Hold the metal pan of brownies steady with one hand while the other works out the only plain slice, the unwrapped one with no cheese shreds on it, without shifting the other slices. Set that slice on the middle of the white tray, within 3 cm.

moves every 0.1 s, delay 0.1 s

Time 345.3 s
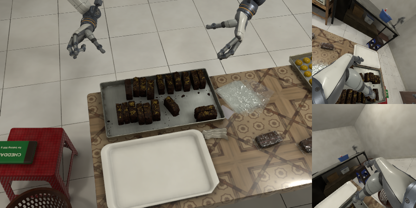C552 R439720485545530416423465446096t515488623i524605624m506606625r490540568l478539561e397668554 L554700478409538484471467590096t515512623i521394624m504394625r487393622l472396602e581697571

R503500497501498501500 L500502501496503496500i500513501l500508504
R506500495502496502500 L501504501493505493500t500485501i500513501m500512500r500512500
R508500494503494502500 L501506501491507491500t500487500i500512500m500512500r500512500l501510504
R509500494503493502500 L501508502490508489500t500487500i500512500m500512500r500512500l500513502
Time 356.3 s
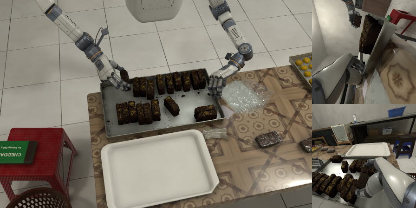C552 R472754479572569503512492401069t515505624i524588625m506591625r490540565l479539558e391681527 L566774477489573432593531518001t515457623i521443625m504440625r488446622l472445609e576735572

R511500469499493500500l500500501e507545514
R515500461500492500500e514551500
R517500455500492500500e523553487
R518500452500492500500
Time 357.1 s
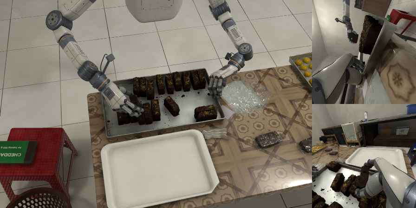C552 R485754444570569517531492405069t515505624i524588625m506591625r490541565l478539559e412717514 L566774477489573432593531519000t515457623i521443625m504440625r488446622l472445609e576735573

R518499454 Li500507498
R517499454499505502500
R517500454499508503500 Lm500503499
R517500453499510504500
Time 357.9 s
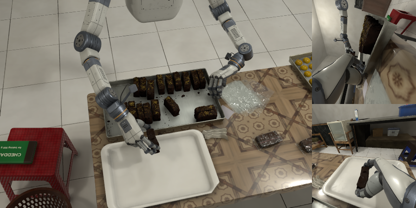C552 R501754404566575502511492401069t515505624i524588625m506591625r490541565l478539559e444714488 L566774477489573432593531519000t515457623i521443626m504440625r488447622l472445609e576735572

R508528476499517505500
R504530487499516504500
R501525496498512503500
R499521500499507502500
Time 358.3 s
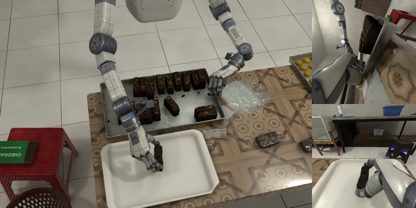C552 R504763395561578489492492401069t515505624i524588625m506591625r490541565l478539559e454713486 L566774477489573432593531519000t515457623i521443626m504440625r488447622l472445609e576735572

R499518500
R499512499499502501500
R499508500
hold
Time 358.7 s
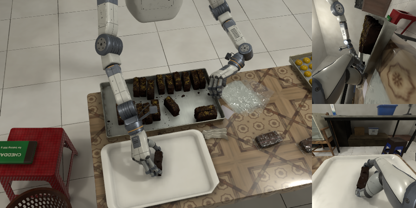C552 R504771394558579483485490402069t515505624i524588625m506590625r490541565l478539559e459714486 L566774477489573432593531519000t515457623i521443626m504440625r488447622l472445609e576735572

hold
hold
R500501500t500500501i500501500m501500500 Lt501497499i499503499m500501500
Rt500495501i500506501m500505500 Lt500499500i500501500m500501500
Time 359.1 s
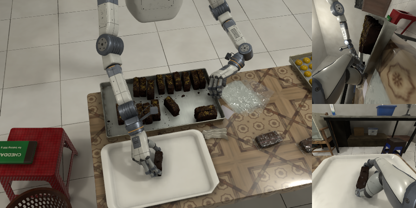C552 R504772394558580483485490402070t515504624i524588625m506590625r490541565l478539559e459714486 L566774477489573432593531518000t515457623i521443626m504440625r488447622l472445609e576735572

Rt500489500i500509501m500510500r500500501 Lt500502500i500498500m500498500r500498500l500498500
Rt500489500i500509501m500510500 Lt500504500i500496500m500496500r500495500l500495500
Ri500508499 Lt500513500i500488500m500489499r500489500l500490500
Lt500521501i500482499m500484500r500484500l500484500
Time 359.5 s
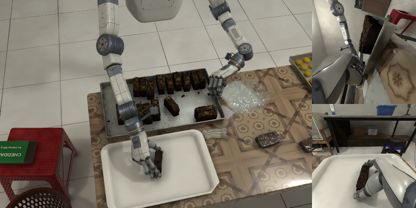C552 R504772394558580483485490402092t515493624i524599626m506601625r490541566l478539559e459714486 L566774477489573432593531519010t515462623i521438626m504436625r488442622l472440609e576735572

Li500487499m500490500r500488500
Lr500491500l501490500
Lr500493500l501494500
Lt500503500
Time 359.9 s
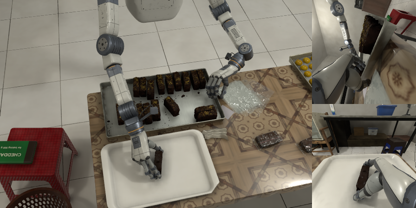C552 R504772394558580483485490402094t515492624i524602625m506602625r490541566l478539559e459714486 L566774477489573432593531519038t515478624i521425625m504425625r488430622l472426609e576735573

R498496500 L500497500
R494488500 L500492500
R490479503501499500500e469502503 L499484502
R487471508501498500500 L498477505
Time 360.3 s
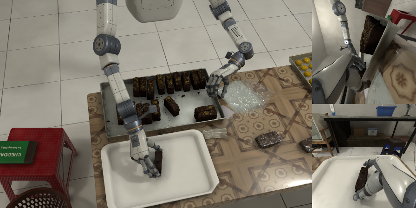C552 R502767395558580484485491402094t515492624i524602625m506602625r490541566l478539559e452715487 L566771477489573432593531519040t515481624i521425625m504425625r487425622l473424610e577734574

R488469517500495501500 L497475511
R491470528500491503500 L496476519
R494472537500487504500 L494477524
R495473540500486504500 L493479527
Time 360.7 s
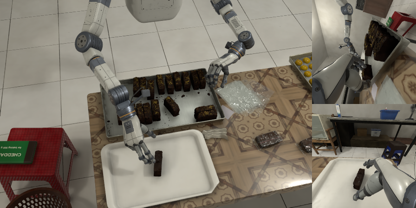C552 R497754406556582490497490401094t515492624i524602625m506602625r490541566l478539559e434715492 L565760485490573432593531519040t515481624i521425625m504425625r487425622l473424610e578731582

R495476537500487504500 L494482525
R497480530501489504500 L495485520
R498487520501492502500 L496490513
R500494509 L498496506
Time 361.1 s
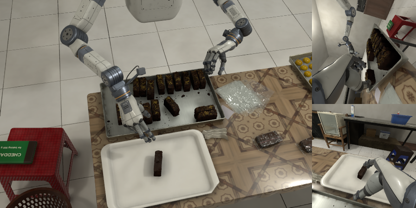C552 R496746420552585499513490401094t515492624i524602625m506602625r490541566l478539559e423712496 L563753493490573432593531519040t515481624i521425625m504425625r488425622l473424609e576727591

hold
hold
hold
hold
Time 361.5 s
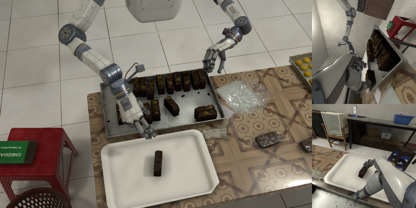C552 R496746420552585499514491401094t515492624i524602625m506602625r490541566l478539559e423712496 L562753494490573432593531519040t515481624i521425625m504425625r488425622l473424609e576727592

hold
hold
R500500500
hold
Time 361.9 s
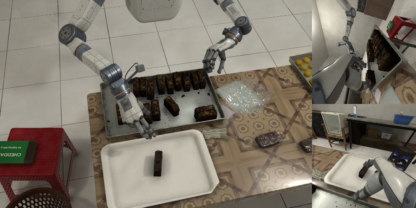C552 R496746420552585499514491401094t515492624i524602625m506602625r490541566l478539559e423712496 L562753494490573432593531519040t515481624i521425625m504425625r488425622l473424609e576727592

hold
hold
hold
hold
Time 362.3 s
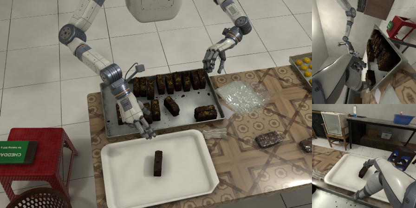C552 R496746420552585499514491401094t515492624i524602625m506602625r490541566l478539559e423712496 L562753494490573432593531519040t515481624i521425625m504425625r488425622l473424609e576727592

done
